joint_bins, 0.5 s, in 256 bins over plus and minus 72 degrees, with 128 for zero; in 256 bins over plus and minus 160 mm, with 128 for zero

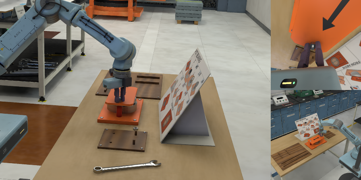R joints -50 45 -49 93 18 69 16, 573 182 82, 1 -1 -100, 72 70 0, 16. Torso joints 458. Base. Camera 771 -1450 641, -8 95 -30, 99 10 4

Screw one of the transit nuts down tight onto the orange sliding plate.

116 143 99 129 146 146 206 0 128 128 128 128
